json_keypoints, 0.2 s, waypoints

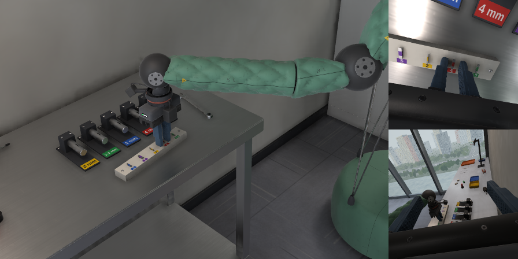R 916 87 431, 48 87 -7, 87 -48 -6, 110. L 904 493 32, 0 0 -100, -63 -77 0, 19. Camera 767 1635 863, 4 -82 -57, -100 -1 -4
{"right": {"points": [858.9, -18.3, 439.5, 859.6, 118.0, 434.5, 973.2, 55.2, 427.2]}, "left": {"points": [903.4, 492.6, 152.1, 891.4, 477.8, 32.0, 916.1, 508.1, 32.1]}}

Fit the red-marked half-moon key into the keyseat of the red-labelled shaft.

{"right": {"points": [858.5, -18.3, 439.6, 859.2, 118.1, 434.7, 972.8, 55.2, 427.5]}, "left": {"points": [903.3, 492.9, 149.9, 891.6, 478.0, 29.9, 916.2, 508.2, 30.0]}}
